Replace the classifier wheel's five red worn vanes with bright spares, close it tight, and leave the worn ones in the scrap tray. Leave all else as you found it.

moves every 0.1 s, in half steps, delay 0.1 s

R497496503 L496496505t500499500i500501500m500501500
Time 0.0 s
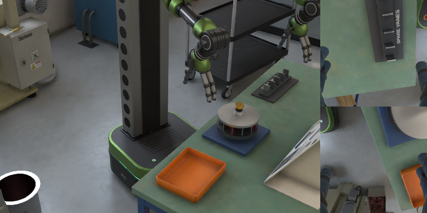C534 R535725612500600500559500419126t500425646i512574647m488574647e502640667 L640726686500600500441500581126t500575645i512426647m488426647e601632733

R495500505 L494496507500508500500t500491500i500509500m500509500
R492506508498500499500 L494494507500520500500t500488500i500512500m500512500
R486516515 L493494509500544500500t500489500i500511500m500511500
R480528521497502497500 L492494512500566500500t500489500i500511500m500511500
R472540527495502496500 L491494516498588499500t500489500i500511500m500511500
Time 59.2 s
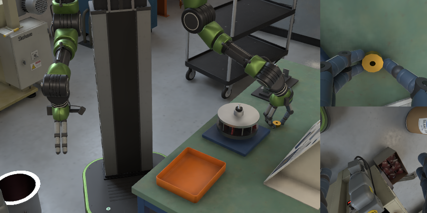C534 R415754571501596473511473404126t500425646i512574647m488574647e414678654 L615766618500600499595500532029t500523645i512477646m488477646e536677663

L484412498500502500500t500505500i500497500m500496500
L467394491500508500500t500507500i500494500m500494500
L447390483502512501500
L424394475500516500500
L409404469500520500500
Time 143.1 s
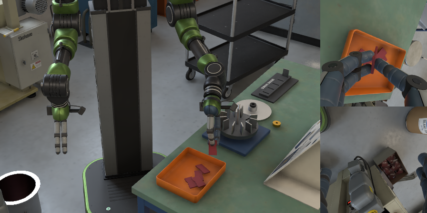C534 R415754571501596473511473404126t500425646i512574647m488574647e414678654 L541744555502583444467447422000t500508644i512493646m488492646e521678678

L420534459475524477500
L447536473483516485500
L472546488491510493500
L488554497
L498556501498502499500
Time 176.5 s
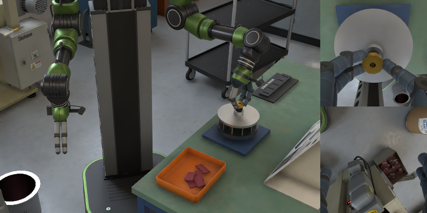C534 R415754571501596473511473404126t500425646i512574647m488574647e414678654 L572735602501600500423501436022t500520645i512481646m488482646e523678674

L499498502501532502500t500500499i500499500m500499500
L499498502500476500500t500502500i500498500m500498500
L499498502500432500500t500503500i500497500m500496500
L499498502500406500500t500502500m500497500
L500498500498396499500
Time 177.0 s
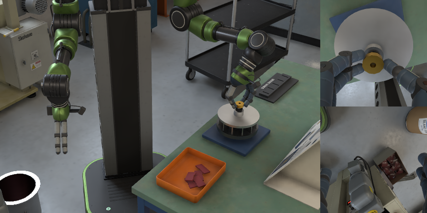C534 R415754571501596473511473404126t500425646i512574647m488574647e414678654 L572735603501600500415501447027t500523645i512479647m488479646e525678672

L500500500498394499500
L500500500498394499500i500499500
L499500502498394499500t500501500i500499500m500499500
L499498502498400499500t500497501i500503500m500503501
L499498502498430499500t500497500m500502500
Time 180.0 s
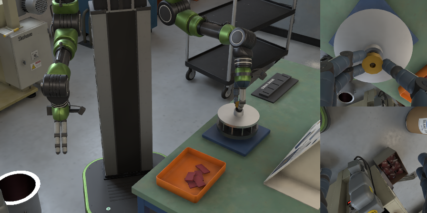C534 R415754571501596473511473404126t500425646i512574647m488574647e414678654 L573735602501600500491501400021t500520644i512481646m488482645e514678682

L499498504499608502500t500492498i500508498m500505499
L499498504499606502500
L499498502501606502500
L498498501502600501500
L498498501501572502500
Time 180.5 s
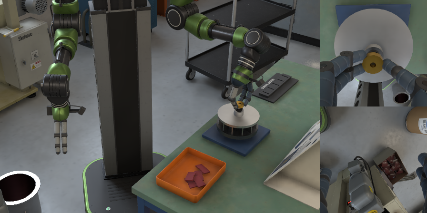C534 R415754571501596473511473404126t500425646i512574647m488574647e414678654 L572735602501600500423501436022t500521645i512481646m488482646e523678673

hold
L499498502499512502500
hold
Lt500493498i500507498m500505499
Lt500495498i500506498m500503499
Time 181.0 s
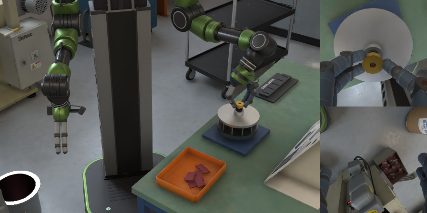C534 R415754571501596473511473404126t500425646i512574647m488574647e414678654 L572735602500600500407500463022t500520645i512481646m488481646e527678669

Lt500498500i500502500m500501500
L499500502500494500500t500501500i500499500m500499500
L499500502500464500500t500502500i500498500m500498500
L499500502501430498500t500503500i500497500m500497500
L499500502500406500500
L499498502498396499500i500498500m500498500
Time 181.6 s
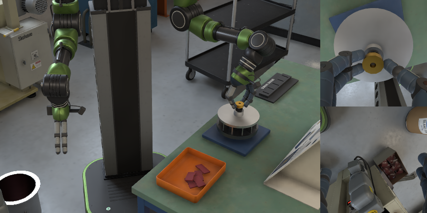C534 R415754571501596473511473404126t500425646i512574647m488574647e414678654 L572735603500600501415500447027t500523645i512479647m488479646e525678671

L499498502498394499500
L499498502498394499500i500498500m500498500
L500498500499394498500t500501500
L500498500499400498500t500497500i500504500m500503500
L500498500499430498500t500497499i500504499m500503499
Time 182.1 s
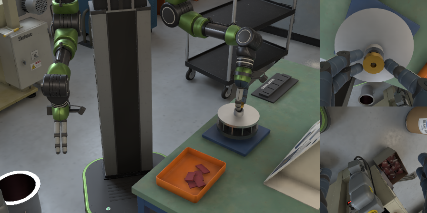C534 R415754571501596473511473404126t500425646i512574647m488574647e414678654 L573735603500600501477501403031t500524645i512476647m488477646e516678680

L499498502498470499500t500486495i500512496m500511497
L498498501498524499500t500498500i500503500m500502500
L499500502498568499500t500489497i500508498m500509498
L498498501500594500500t500480492i500515495m500516495
L499500502500604500500t500477490i500517493m500518493
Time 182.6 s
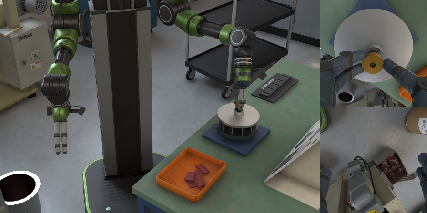C534 R415754571501596473511473404126t500425646i512574647m488574647e414678654 L572735602500600500491500400024t500521644i512481646m488480646e514678682

L498498501500606500500t500479491i500515494m500516494
L499498504499606502500t500483493i500513495m500514495
L499498504499606502500t500484495i500511497m500513496
L499498504499600502500t500488496i500508497m500510497
L499498502500572500500t500496499i500503499m500503499
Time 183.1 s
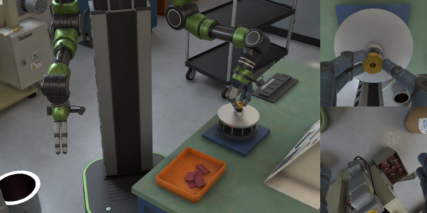C534 R415754571501596473511473404126t500425646i512574647m488574647e414678654 L572735602501600500419500442021t500520644i512482646m488481646e525678672

L499498502502532501500t500500499i500499500m500499500
L499498502502476501500t500502500i500498500m500498500
L499498502500432500500t500502500i500498500m500498500
L499500502500406500500
L499498502498396499500i500499500m500499500
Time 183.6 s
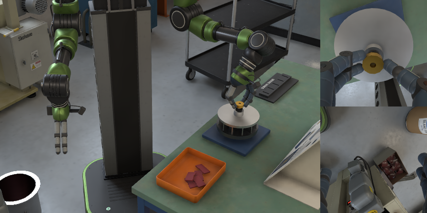C534 R415754571501596473511473404126t500425646i512574647m488574647e414678654 L572735602501600501415501447026t500523644i512480646m488478646e525678672

L500498500498394499500
L500498500498394499500
L500500500498394499500t500500499
L499500502498400499500t500498501i500501501m500503501
L499498502496430499500t500498500i500502500m500502500
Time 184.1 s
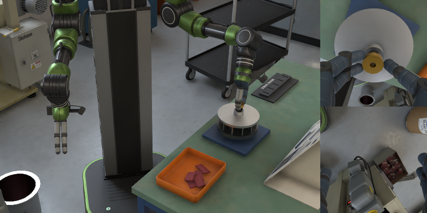C534 R415754571501596473511473404126t500425646i512574647m488574647e414678654 L573735602500600501485501401028t500523644i512479646m488478646e515678682

L499498502499470498500t500488496i500510497m500510497
L498498501499524498500t500478490i500518493m500517493
L498498501501566498500t500483493i500514495m500512495
L499498502500594500500t500484495m500510497
L499498502500604500500t500486495
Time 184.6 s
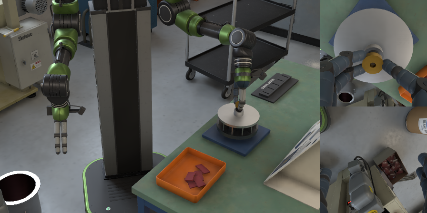C534 R415754571501596473511473404126t500425646i512574647m488574647e414678654 L572736602501600501491501400021t500520643i512481646m488482645e514678682

L499496502499608502500t500484495i500514496
L499498502499608502500t500483494i500515495m500512496
L499498502499606502500t500481493i500517494m500513496
L499498502500600500500t500485495i500513496m500510497
L499498502500570500500t500495499i500504499m500503499
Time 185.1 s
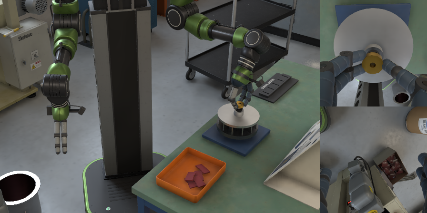C534 R415754571501596473511473404126t500425646i512574647m488574647e414678654 L572735602501600500423501436021t500520644i512481646m488482645e523678673

L499498502502532501500t500501500i500499500m500499500
L499498502501478502500t500502500i500498500m500498500
L499498502502434501500t500502500i500498500m500498500
L499498502500406500500
L499498502498396499500
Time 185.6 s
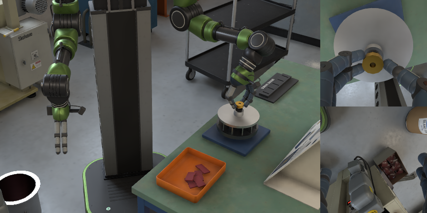C534 R415754571501596473511473404126t500425646i512574647m488574647e414678654 L572735602500600500415501447027t500523644i512479646m488480646e525678672

L499498502498394499500
L499500502498394499500
L500500500498394499500i500499500m500499500
L500498500498400499500t500498501i500502500m500501501
L500498500498430499500t500498500i500503499m500501500
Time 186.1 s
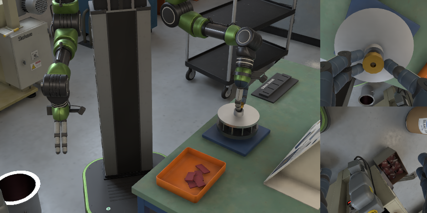C534 R415754571501596473511473404126t500425646i512574647m488574647e414678654 L572735602500600501477501403028t500523644i512478646m488479646e516678680

L499498502499470498500t500487496i500511497m500510497
L499500502499524498500t500478490i500519493m500519493
L499500502501566498500t500480491i500516494m500517494
L499498502500594500500t500482493i500514495m500515495
L499498502500604500500
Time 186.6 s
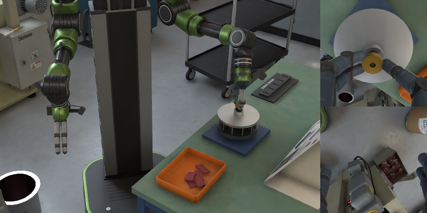C534 R415754571501596473511473404126t500425646i512574647m488574647e414678654 L572736602501600501491501400021t500520644i512482645m488481646e514678682

L499498504499608502500
L499498504499608502500t500484494i500513496m500514496
L499498502499608502500t500485494i500512496m500513496
L499498502499602502500t500489496i500509497m500510497
L499498502499572502500t500496499i500503499m500503499
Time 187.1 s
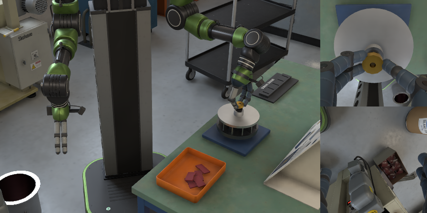C534 R415754571501596473511473404126t500425646i512574647m488574647e414678654 L572736602501600500419501441021t500520644i512482645m488481646e525678672

L499498502499532502500t500501500i500499500m500499500
L499498502502478501500t500502500i500498500m500498500
L499498502500434500500t500502500i500498500m500498500
L499498502500406500500i500498500
L498498501498396499500
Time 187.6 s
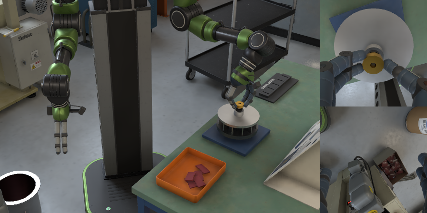C534 R415754571501596473511473404126t500425646i512574647m488574647e414678654 L572735602501600500415501447026t500523644i512480646m488479646e525678672

L498498501498394499500
L499498502498394499500
L501500502498396499500
L502498501498402499500t500499501i500501501m500502501
L500498500498430499500t500498500i500501500m500502500
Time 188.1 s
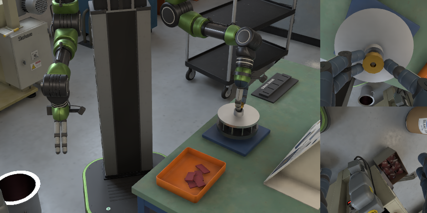C534 R415754571501596473511473404126t500425646i512574647m488574647e414678654 L573735602500600501478501403028t500523644i512479646m488478646e516678680

L498498501498470499500t500488496i500510497m500510497
L498500501498524499500t500476490i500519493m500519493
L498500501501566498500t500474488i500521492m500521492
L499498502500594500500t500476490m500518494
L499498502500604500500t500479491i500519493m500516494
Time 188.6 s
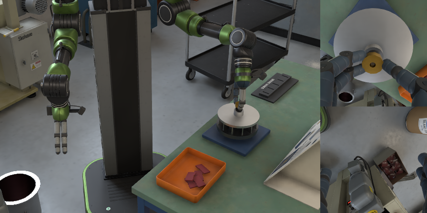C534 R415754571501596473511473404126t500425646i512574647m488574647e414678654 L572736602501600501484501401021t500520644i512481645m488482645e516678681

L499498502499608502500t500481492i500517494m500514495
L499498502499608502500t500482493i500516495m500513495
L499498502499608502500t500484494i500515495m500512496
L499498502500600500500i500514495
L499498502499572502500t500485495m500511497
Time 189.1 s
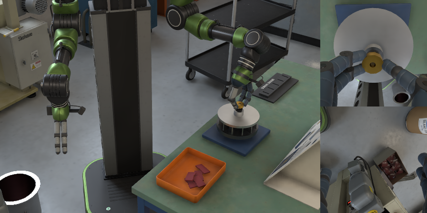C534 R415754571501596473511473404126t500425646i512574647m488574647e414678654 L572736602501600500423501436021t500520644i512481646m488482646e523678673

Li500513496
Lt500486495m500510496
Lt500486495i500512496
Lt500487496m500509497
Lt500491497i500509497m500507498
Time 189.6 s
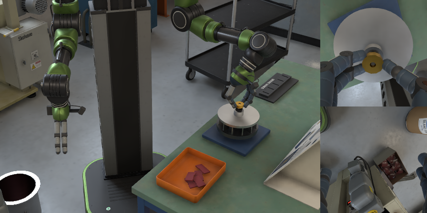C534 R415754571501596473511473404126t500425646i512574647m488574647e414678654 L572735603500600500407500463022t500521644i512481646m488482646e527678670

Lt500497499i500503499m500502499
L499498502500494500500t500501500i500499500m500499500
L499500502501464498500t500502500i500498500m500498500
L499500502501430498500t500502500i500497500m500498500
L500500500500406500500i500498500
L499498502498398499500m500499500
L499498502498396499500
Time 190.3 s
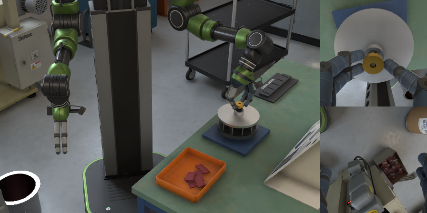C534 R415754571501596473511473404126t500425646i512574647m488574647e414678654 L572736602501600501424501435028t500524644i512478646m488479646e523678673

L498498501498394499500t500499500
L499498502498394499500t500500501i500499500m500498500
L499498502498400499500t500498501i500503500m500502500
L500498500496430499500t500498500i500502500
L500498500499470498500t500487495i500511497m500511497
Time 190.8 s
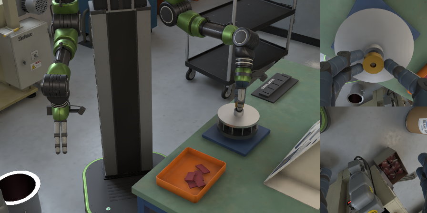C534 R415754571501596473511473404126t500425646i512574647m488574647e414678654 L573735602500600501499501400028t500523645i512478646m488479646e514678683

L499500502499524498500t500477490i500518494m500519494
L499500502501566498500t500484494i500513496m500515496
L499498502500594500500t500488496i500509497m500512497
L499498502500604500500t500487495i500510497m500512496
L499498502499608502500t500486495
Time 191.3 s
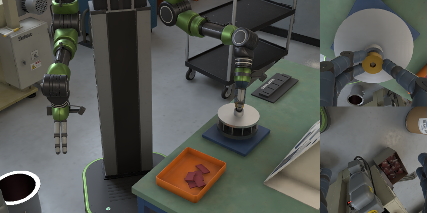C534 R415754571501596473511473404126t500425646i512574647m488574647e414678654 L572736602501600501477501403021t500520644i512482645m488481646e515678681

L499498502499608502500t500485495
L499498502499608502500t500486495
L499498502499602502500t500490497i500507498m500509497
L499498502499572502500t500497499i500502499m500503499
L499498502499532502500t500501500i500499500m500499500
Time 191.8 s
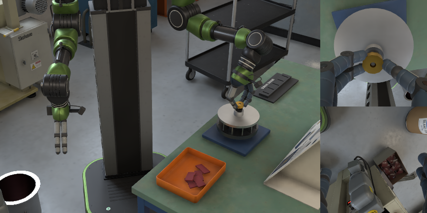C534 R415754571501596473511473404126t500425646i512574647m488574647e414678654 L572736603501600500415501447021t500520644i512482646m488481646e525678672

L499498502500478500500t500502500i500498500m500498500
L499498502500434500500t500502500i500497500m500497500
L498498501500408500500m500498500
L498500501500398500500
L500500500500394500500
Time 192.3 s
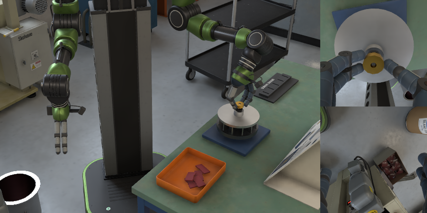C534 R415754571501596473511473404126t500425646i512574647m488574647e414678654 L572735603501600500424501435028t500524644i512479646m488478646e523678673

L500498500498394499500
L499498502498394499500
L499498502498400499500t500499501i500502501m500502500
L499498502498430499500t500498501
L499498502498470499500
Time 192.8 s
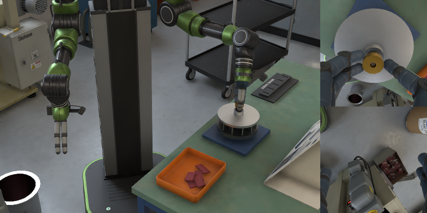C534 R415754571501596473511473404126t500425646i512574647m488574647e414678654 L573736602500600501493501400028t500523644i512478646m488478646e515678682

L498500501499524498500t500493498i500505498m500506498
L499500502501568498500t500484494i500512496m500513496
L499500502500594500500t500479491i500516494m500516494
L499498502500604500500t500483493i500514495m500512496
L499498502499606502500t500484494
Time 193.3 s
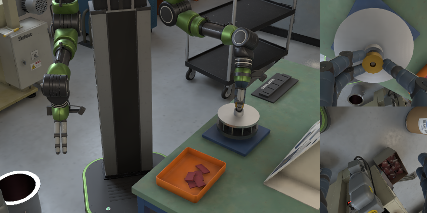C534 R415754571501596473511473404126t500425646i512574647m488574647e414678654 L572736602501600501477501403022t500520644i512481646m488483645e516678681

L499498502499608502500t500486495i500513496m500510497
L499498502499608502500t500487495i500512496
L499498502499602502500t500490497i500509497m500507498
L499498502499572502500t500497499i500503499m500503499
L500498500499532502500t500501500i500499500m500499500
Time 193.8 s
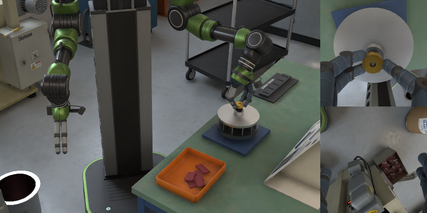C534 R415754571501596473511473404126t500425646i512574647m488574647e414678654 L572736603501600500412501453022t500520644i512480646m488482645e526678671

L500498500500478500500t500502500i500498500m500498500
L500498500500434500500t500502500i500497500m500497500
L499498502500406500500i500498500
L499498502500396500500
L499498502498394499500
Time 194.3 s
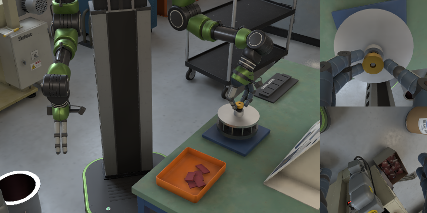C534 R415754571501596473511473404126t500425646i512574647m488574647e414678654 L572736602501600500424501435028t500523644i512477646m488479646e523678673

L499498502498394499500t500499500
L499500502498394499500t500500499i500499500m500499500
L499498502498400499500t500498501i500503500m500502501
L499498502498430499500t500498500m500501500
L499498502498470499500t500488496i500511497m500509497
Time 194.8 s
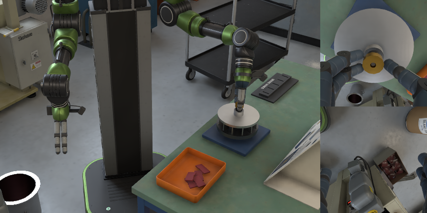C534 R415754571501596473511473404126t500425646i512574647m488574647e414678654 L573736602500600501493501400029t500523644i512477646m488478646e514678682

L499500502499524498500t500476489i500519493m500519493
L499500502501568498500t500473487i500521492m500522492
L499498502500596500500t500476489i500517493m500518493
L499498502500606500500t500478491m500518494
L499498502499608502500t500479491i500515494m500516494
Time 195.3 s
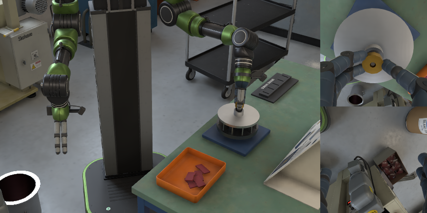C534 R415754571501596473511473404126t500425646i512574647m488574647e414678654 L572736602501600501477501403020t500520643i512482645m488482645e516678681

L499498502499608502500t500480492i500515495m500515495
L499498502499608502500t500481493i500514495
L499498502499602502500t500486495i500510496m500511496
L499498502499572502500t500495499i500504499m500504499
L499498502499532502500t500501500i500499500m500499500
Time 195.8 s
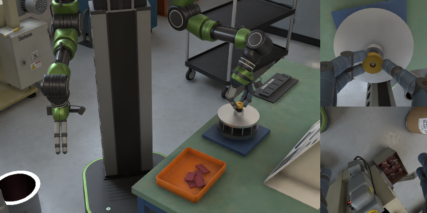C534 R415754571501596473511473404126t500425646i512574647m488574647e414678654 L572736603501600500415501448021t500520644i512482645m488481645e525678672

L499498502500478500500t500502500i500498500m500498500
L499498502500434500500
L499498502500406500500
L499498502500396500500
L500498500498394499500
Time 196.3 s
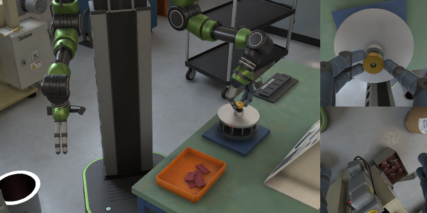C534 R415754571501596473511473404126t500425646i512574647m488574647e414678654 L572736603501600501424501435026t500523644i512480646m488479646e523678673

L500498500498394499500t500499499
L499500502498394499500
L499500502498400499500t500499502i500500501m500498501
L498500501496430499500t500502502
L498498501499470498500t500492498i500507498m500507498
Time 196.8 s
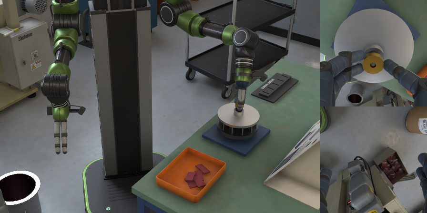C534 R415754571501596473511473404126t500425646i512574647m488574647e414678654 L573736602500600501493501400027t500523644i512479646m488478646e515678682

L499498502499524498500t500479491i500517494m500518494
L499498502501568498500t500472486i500523491m500523491
L499498502500596500500t500476489i500520492m500517494
L499498502500606500500i500521492m500517494
L501498502499608502500t500479491i500520492m500516494
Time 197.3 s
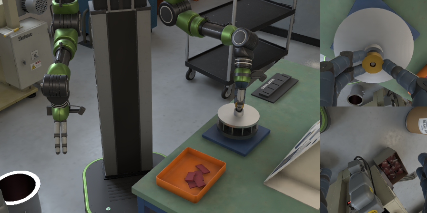C534 R415754571501596473511473404126t500425646i512574647m488574647e414678654 L572736602501600501477501403021t500520643i512481646m488483645e515678681

L499498502499608502500t500480492i500519493m500515495
L499498502499608502500m500514495
L500496500499602502500t500481493i500518494
L500496500499572502500i500517494m500513496
L500496500499540502500t500482493
